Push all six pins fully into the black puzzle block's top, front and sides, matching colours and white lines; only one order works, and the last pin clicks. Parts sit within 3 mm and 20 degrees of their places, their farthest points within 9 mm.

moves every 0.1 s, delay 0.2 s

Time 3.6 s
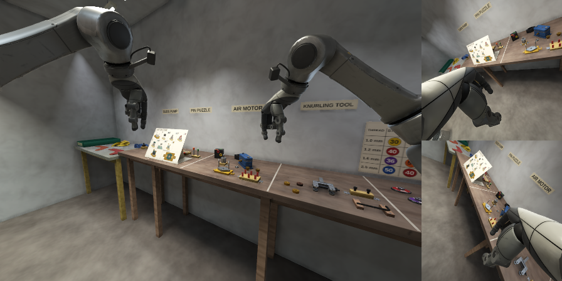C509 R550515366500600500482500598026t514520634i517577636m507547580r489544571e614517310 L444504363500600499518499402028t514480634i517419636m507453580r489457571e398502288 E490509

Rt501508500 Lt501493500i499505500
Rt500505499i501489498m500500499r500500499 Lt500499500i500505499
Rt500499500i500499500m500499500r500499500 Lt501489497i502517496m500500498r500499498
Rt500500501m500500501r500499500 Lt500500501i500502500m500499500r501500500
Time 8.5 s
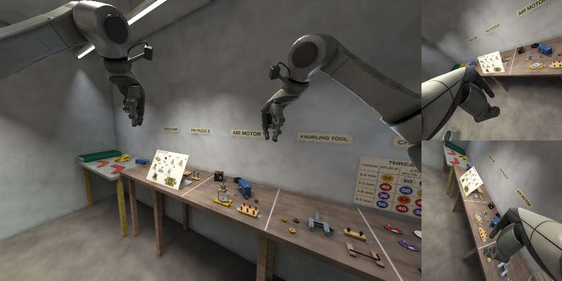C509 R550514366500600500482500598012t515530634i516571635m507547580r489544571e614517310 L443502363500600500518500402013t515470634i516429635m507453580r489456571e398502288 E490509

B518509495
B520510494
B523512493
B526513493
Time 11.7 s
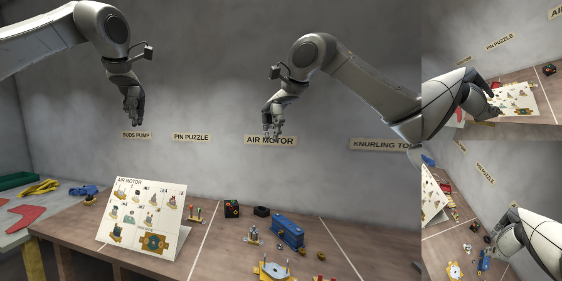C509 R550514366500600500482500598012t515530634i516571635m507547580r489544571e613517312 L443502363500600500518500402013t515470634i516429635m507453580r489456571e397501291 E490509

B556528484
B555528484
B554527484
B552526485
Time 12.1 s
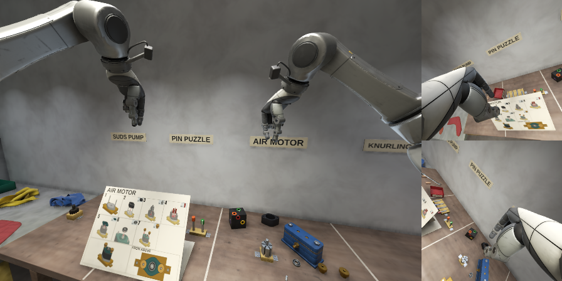C509 R550514365500600500482500598012t515530634i516571635m507547580r489544571e613517312 L443502363500600500518500402013t515470634i516429635m507453580r489456571e396501291 E490509

B551525485
B550525485
B549525486
B546524487
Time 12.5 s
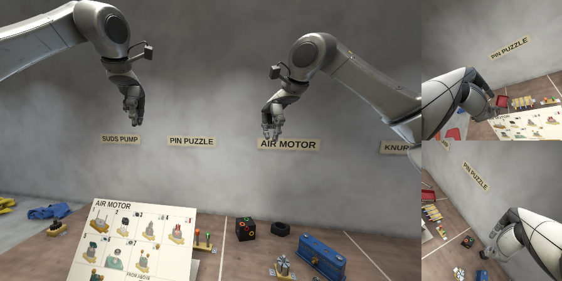C509 R550514365500600500482500598012t515530634i516571635m507547580r489544571e613517312 L443502363500600500518500402013t515470634i516429635m507453580r489456571e397501290 E490509

B544522487
B543521487
B541521488
B538520489
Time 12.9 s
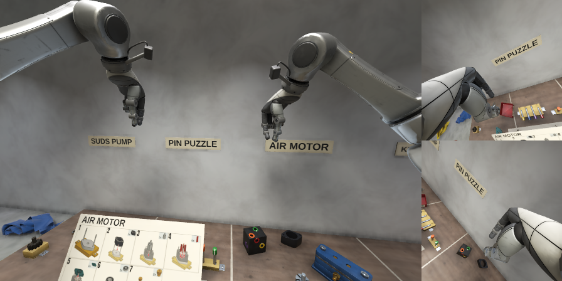C509 R550514365500600500482500598012t515530634i516571635m507547580r489544571e614517311 L443502363500600500518500402013t515470634i516429635m507453580r489456571e397501290 E490509

B536518489
B534517490
B532516491
B529515492
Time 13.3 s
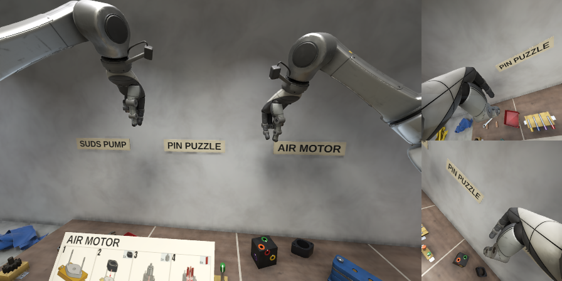C509 R550514365500600500482500598012t515530634i516571635m507547580r489544571e614517310 L443502363500600500518500402013t515470634i516429635m507453580r489456571e398501287 E490509

B527514492
B524512493
B522511494
B519510494
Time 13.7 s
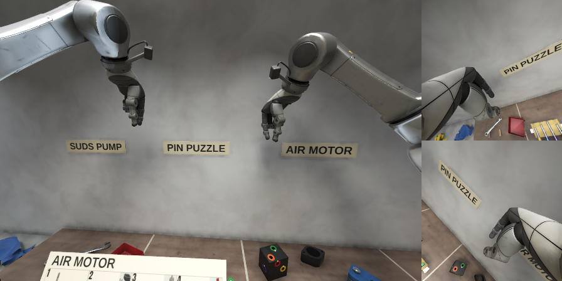C509 R550514365500600500482500598012t515530634i516571635m507547580r489544571e614517310 L443502363500600500518500402013t515470634i516429635m507453580r489456571e398501288 E490509

B516508495
B513507496
B511505497
B508504498
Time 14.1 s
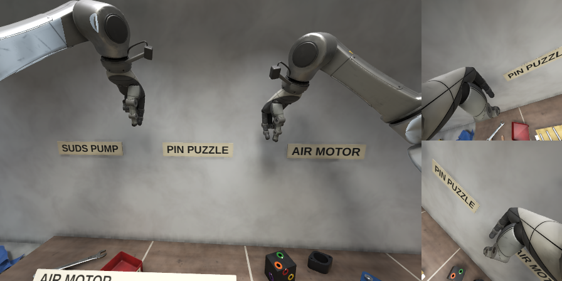C509 R550514365500600500482500598012t515530634i516571635m507547580r489544571e614517310 L443502363500600500518500402013t515470634i516429635m507453580r489456571e398501287 E490509

B505502499
hold
hold
hold
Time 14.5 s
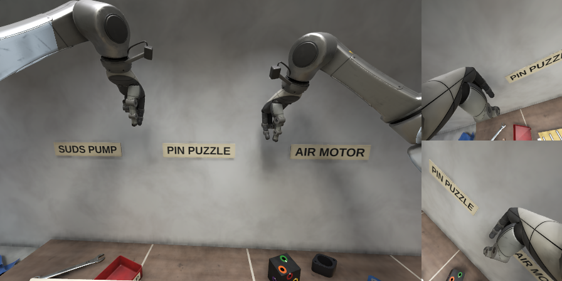C509 R550514365500600500482500598012t515530634i516571635m507547580r489544571e615517310 L443502363500600500518500402013t515470634i516429635m507453580r489456571e398501287 E490509

E500507
E501529
E501562
E502595
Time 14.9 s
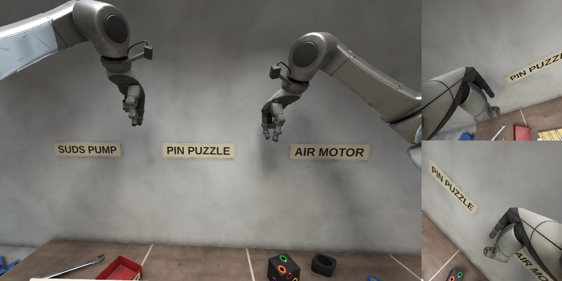C510 R550514365500600500482500598012t515530634i516571635m507547580r489544571e614517310 L443502363500600500518500402013t515470634i516429635m507453580r489456571e398501288 E490509

E503617
E503622
E502609
E502580
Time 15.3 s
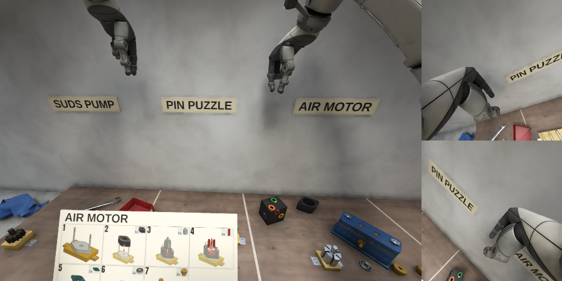C537 R551504366500600500483500599012t515530634i516571635m507547580r489544571e615507310 L445492365500600500517500401013t515470634i516429635m507453580r489456571e399491290 E491536

hold
hold
hold
hold
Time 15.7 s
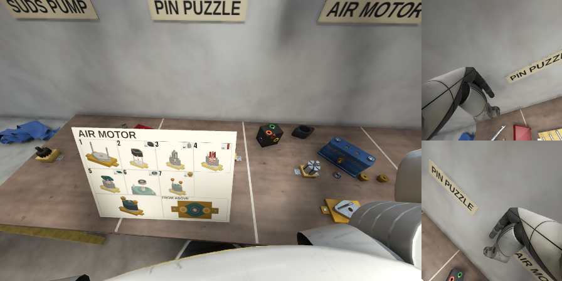C552 R552498369500600500484500599012t515530634i516571635m507547580r489544571e616502312 L445486368500600500516500401013t515470634i516429635m507453580r489456571e399486293 E491551

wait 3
R498500499
R494502499499501501500
R486507499496503502500
R476514500494505503500e487499511
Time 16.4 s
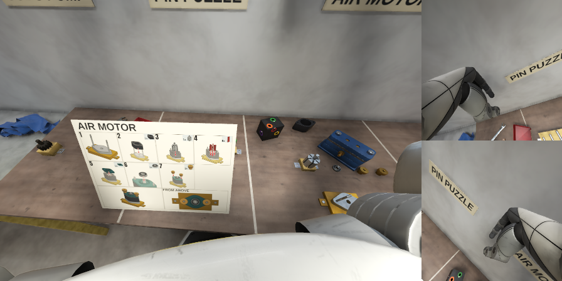C553 R552498369500600500484500599012t515530634i516571635m507547580r489544571e615501313 L446486368500600500516500401013t515470634i516429635m507453580r489456571e399486294 E491552

R465522501491507504500e482499514
R457528499489510505500e477500518
R450534497487513505500e472500521
R445540494485516505500e467500523
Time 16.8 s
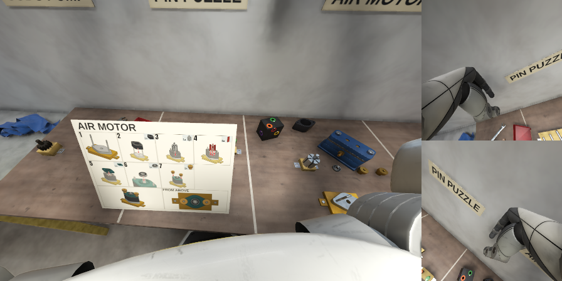C553 R540506369494599489493511599012t515530634i516571635m507547580r489544571e608501318 L446486368500600500516500401013t515470634i516429635m507453580r489456571e399485294 E491552

R442546490484520503500e462502524
R442551486483523501500e457503524
R443555482484526498500e454503522
R447557478485528495500e452504520
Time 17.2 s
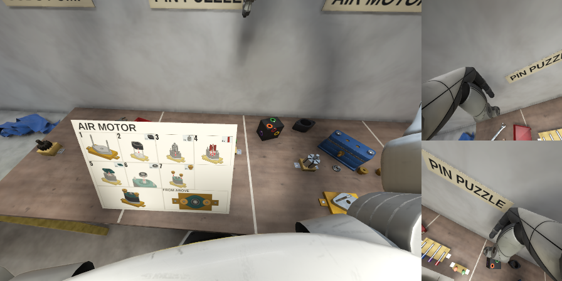C553 R516525365483594470518533593012t515530634i516571635m507547580r489544571e592501328 L446486368500600500516500401013t515470634i516429635m507453580r489456571e399486294 E491552

R453558475487530493500e450506518
R460559473490531490500e450507515
R467559471493532487500e449508512
R475557471496531485500e451508509
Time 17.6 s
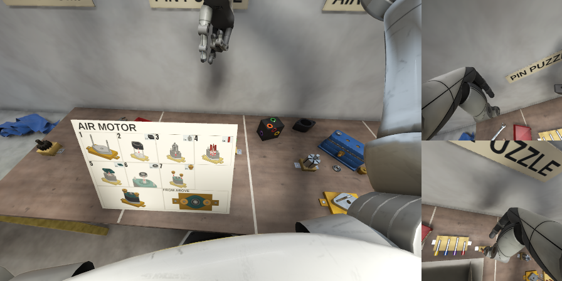C553 R492553354476588459561547564012t515530634i516571635m507547580r489544571e572503335 L446486368500600500516500401013t515470634i516429635m507453580r489456571e400485293 E491552

R483553472499530483500e452510507
R489547473502528482500e455510504
R495542475504525483500e460510502
R499535478505522484500e465509500
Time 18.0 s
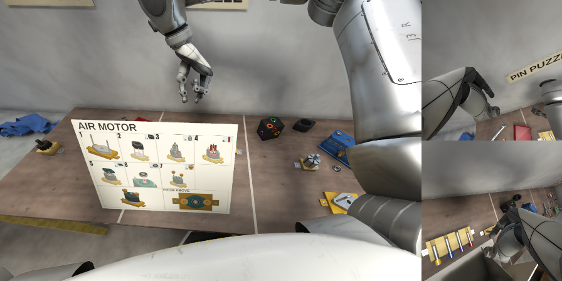C553 R484577342481593467592528528012t515530634i516571635m507547580r489544571e552506337 L446486368500600500516500401013t515470634i516429635m507453580r489456571e400485293 E491552

R502529481506519486500e470509499
R503523485506515488500e476508499
R504516489505511491500e482507499
R504510492503508494500e488505499
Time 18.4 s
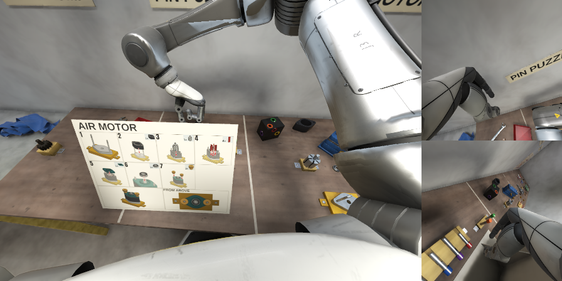C553 R484590335493597478600508503012t515530634i516571635m507547580r489544571e539509337 L446486368500600500516500401013t515470634i516429635m507453580r489456571e400485294 E491552

R503504496502504497500
R502500498
hold
hold
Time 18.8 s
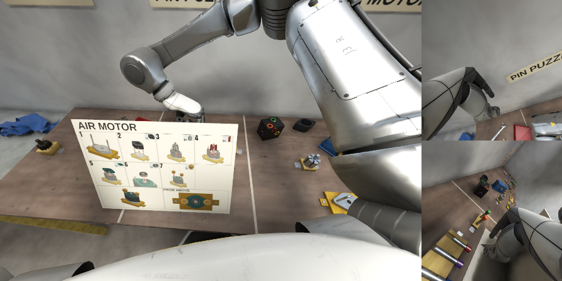C553 R485594333499599483600500494012t515530634i516571635m507547580r489544571e535509336 L446486368500600500516500401013t515470634i516429635m507453580r489456571e400485293 E491552

hold
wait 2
R502499500
hold
R502500499
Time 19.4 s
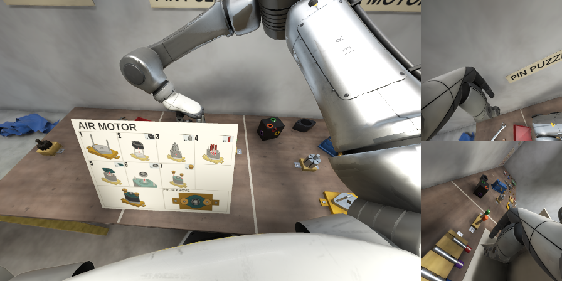C553 R485594333499599483600500494012t515530634i516571635m507547580r489544571e536509336 L446486368500600500516500401013t515470634i516429635m507453580r489456571e400485294 E491552

hold
hold
R501506499
R501515499
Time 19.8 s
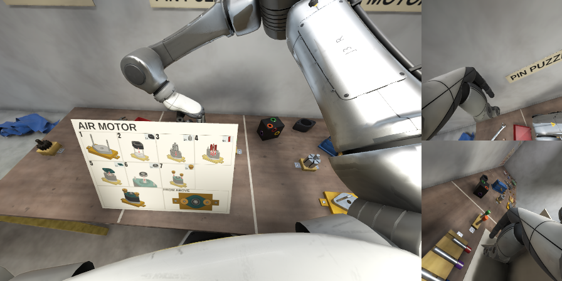C553 R485594333499599483600500494012t515530634i516571635m507547580r489544571e536509336 L446486368500600500516500401013t515470634i516429635m507453580r489456571e400485293 E491552

R501526499
R501534500500500500500
R502530500
R501520499500500500500
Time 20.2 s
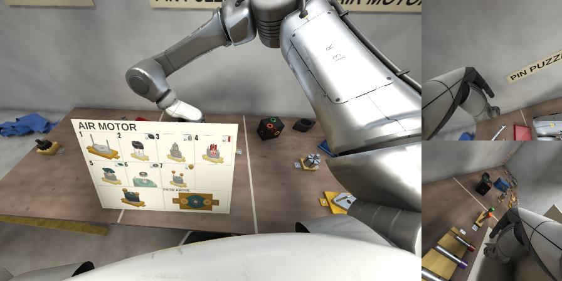C553 R485604333499598483600500494012t515530634i516571635m507547580r489544571e534516338 L446486368500600500516500401013t515470634i516429635m507453580r489456571e400485294 E491552

R501509498
hold
hold
hold
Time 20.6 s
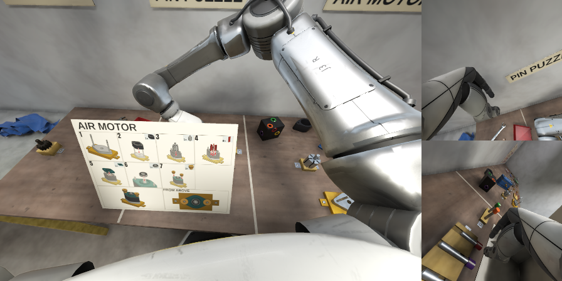C553 R485610333499598482600500494012t515530634i516571635m507547580r489544571e533520339 L446486368500600500516500401013t515470634i516429635m507453580r489456571e400485293 E491552

R501502499
R501506499
R501511499
R500514498
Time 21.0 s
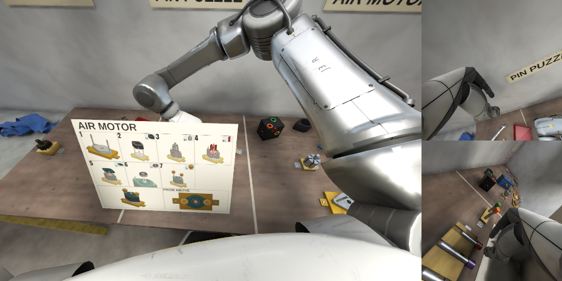C553 R485611333499598482600500494012t515530634i516571635m507547580r489544571e532521339 L446486368500600500516500401013t515470634i516429635m507453580r489456571e400485293 E491552

R500515498
R501513499
R501511499
R501510499
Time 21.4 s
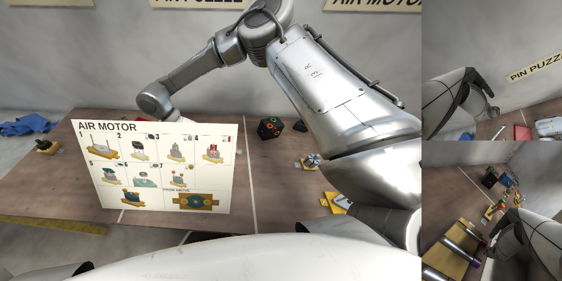C553 R485618333499598482600500494012t515530634i516571635m507547580r489544571e531525340 L446486368500600500516500401013t515470634i516429635m507453580r489456571e400485293 E491552

R501507499
R501504499
hold
hold
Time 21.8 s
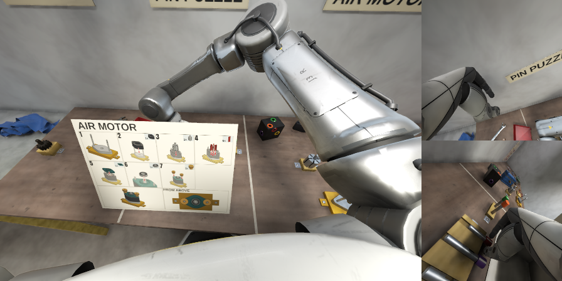C553 R485621333499598482600500494012t515530634i516571635m507547580r489544571e530528340 L446486368500600500516500401013t515470634i516429635m507453580r489456571e400485293 E491552

Rt500503500i500499500
Rt501506500i500496500
hold
Rt501505500i500496500
Rt500501500i500496500
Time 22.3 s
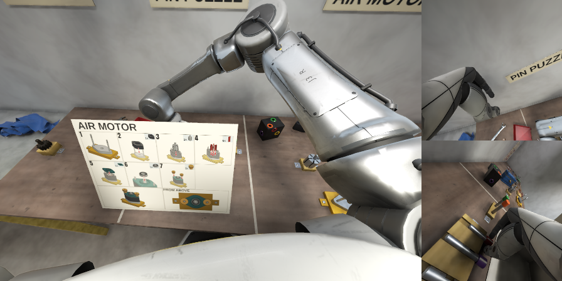C553 R485621333499598482600500494006t516535634i516568635m507547580r489544571e530528340 L446486368500600500516500401013t515470634i516429635m507453580r489456571e400485293 E491552

Rt500503499i500498499
Rt501510497i501491497m500500498r500500498
Rt502517494i503486495m500500496r500500497
Rt502518494i503484495r500500497
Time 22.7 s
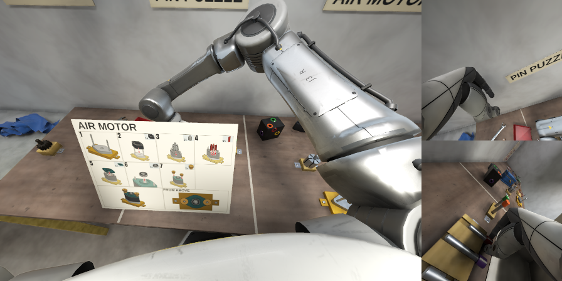C553 R485621333499598483600500494005t516536634i517566635m507547580r489544571e530528340 L446486368500600500516500401013t515470634i516429635m507453580r489456571e400485293 E491552

Rt502518494m500500497r500500497
Rt501517494m500500497r500500497
Rt502517494m500500497r500500497
Rt502517494m500500497r500500497
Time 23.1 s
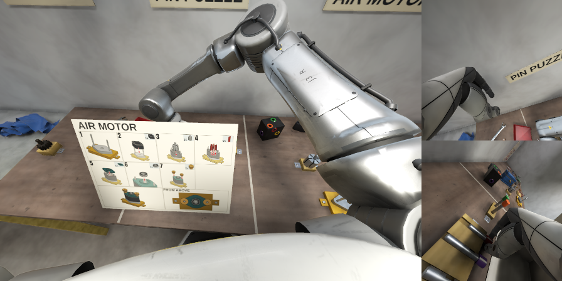C553 R485621333499598483600500494003t516537634i518566635m507547576r489544567e530528340 L446486368500600500516500401013t515470634i516429635m507453580r489456571e400485294 E491552

Rt502517494m500500497r500501497
R501494500t502517494i502484494m500500497r500501497
R502487500t502517494m500500497r500501497
R503477499t502517494m500500497e505484498
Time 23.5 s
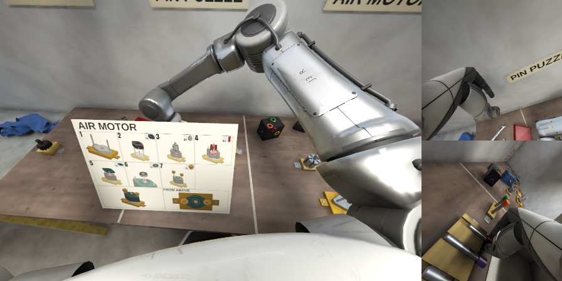C553 R485621333499598482600500494003t516537634i517566635m507547572r489545563e531527340 L446486368500600500516500401013t515470634i516429635m507453580r489456571e400485294 E491552

R505468498t502517494m500501497r500501498e508477497
R512463499500499500500t502517494
R521464498500498500500t502517494r500501499
R533471498500497500500t502517494
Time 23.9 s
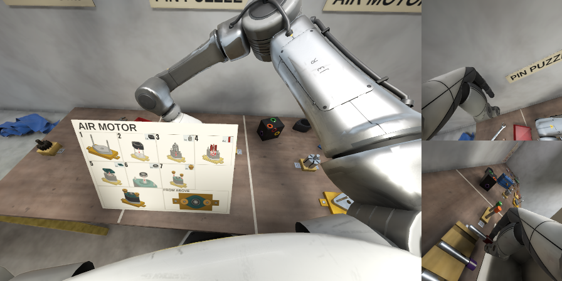C553 R488609333499599483600500495004t516537634i517566635m507548568r489546560e535518339 L446486368500600500516500401013t515470634i516429635m507453580r489456571e400486293 E491552

R543479498500496500500t502517494
R550489499500495500500t502517494
R552495498500495499500t502517494e542487497
R553498498500495499500t502517494
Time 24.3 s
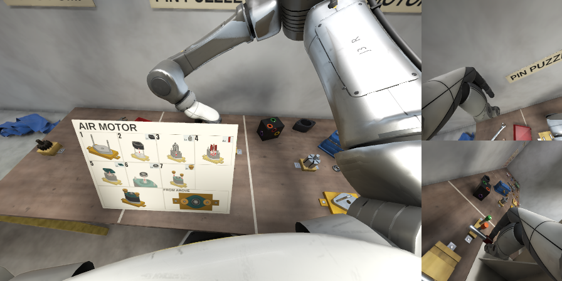C553 R504599333499599483600501500004t516537634i517566635m507548568r489546560e552509339 L446486368500600500516500401013t515470634i516429635m507453580r489456571e399486294 E491552

R553499498500494499500t502517494
R554500498500494499500t502517494
R554501498500495499500t502517494
R554501498500495499500t502517494e546495487
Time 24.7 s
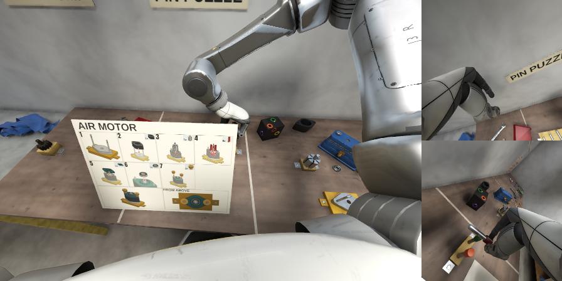C553 R527599332501599484600501509004t516537634i517566635m507548568r489546560e572505336 L446486368500600500516500401013t515470634i516429635m507453580r489456571e399485294 E491552

R554500497500494499500t502517494e546495483
R553499497500494499500t502516494e547497480
R553500498500495499500t502516494e548499477
R553501498500495499500t502517494e547502475
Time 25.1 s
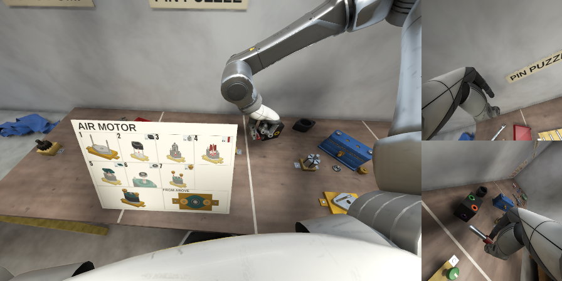C553 R549599331502599484599501517004t516537634i517566635m507548568r489546560e593502328 L446486368500600500516500401013t515470634i516429635m507453580r489456571e399485294 E491552

R551503498501495499500t502517495e545503473
R543512498501495499500t502517495e533508480
R531522499500496499500t502517495e521513491
R515526504t502517494e504514505
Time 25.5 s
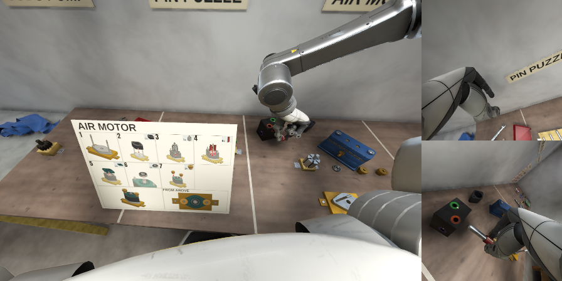C553 R570601331503599485597501524004t516537634i517565635m507548568r489546560e612504317 L446486368500600500516500401013t515470634i516429635m507453580r489456571e399486294 E491552

R503524509501499499500t502517494
R497515509t502517494
R497506506t502517494
Rt502517494
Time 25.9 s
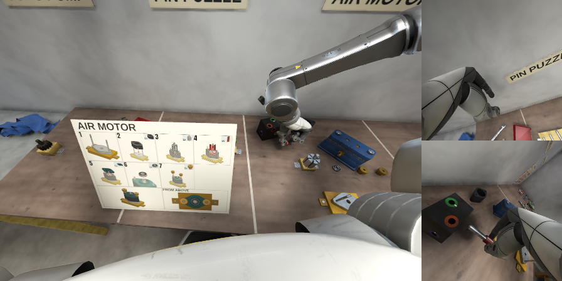C553 R574611334504599485596500526004t516537634i517565635m507548568r489546560e612509320 L446486369500600500516500401013t515470634i516429635m507453580r489456571e399485294 E491552

R499499499t502517494
Rt502517494
Rt502517494
Rt502517494
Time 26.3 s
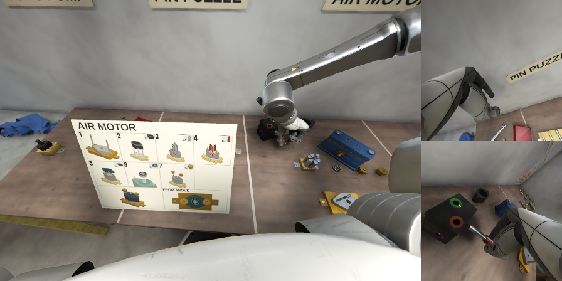C553 R574612335504599485596500526004t516537634i517566635m507548568r489546560e611509321 L446486368500600500516500401013t515470634i516429635m507453580r489456571e399485294 E491552

R500499499t502517494
Rt502517494
R499498499t502517494
Rt502517494
R499499499t502517494
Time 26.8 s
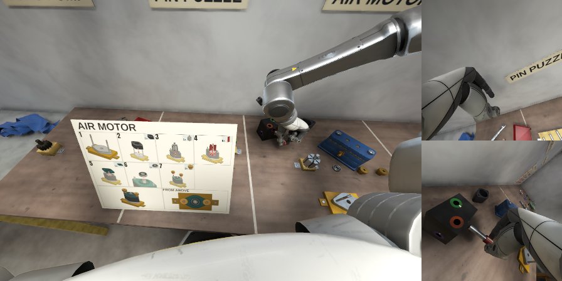C553 R574612335504599485596500526004t516537634i517566635m507548568r489546560e611509321 L446486368500600500516500401013t515470634i516429635m507453580r489456571e399485294 E491552

Rt502517494
Rt502517494
R499499499t502517494
R497499500500502500500t502517494
R497499502500503500500t502517494
R497499504t502517494
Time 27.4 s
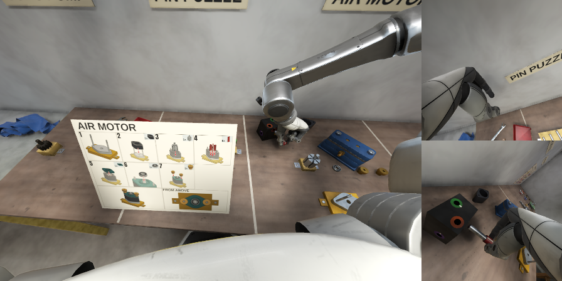C553 R573612335504599485597500525004t516537634i517566635m507548568r489546560e611509321 L446486368500600500516500401013t515470634i516429635m507453580r489456571e399485294 E491552

R498499504500501500500t502517494
R498499504t502517494
R498498504t502517494
R498498504t502517494
